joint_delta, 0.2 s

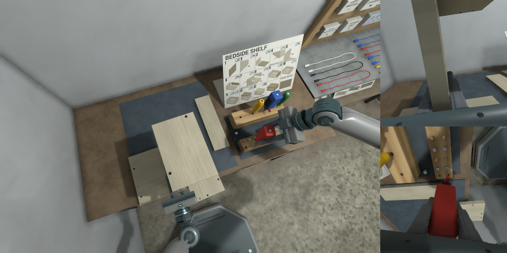R joints 40 61 -51 115 82 -67 -33, 524 -267 1054, 12 47 -88, -97 26 0, 42. L joints -1 28 -55 115 105 59 89, 527 131 1030, 100 0 1, 0 -100 -1, 18. Torso joints 930. Base. Camera 394 89 1810, 33 -11 -94, -32 -95 0

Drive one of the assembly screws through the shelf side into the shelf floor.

R504501502504502496504490 L499499501503509502495482 B500500500
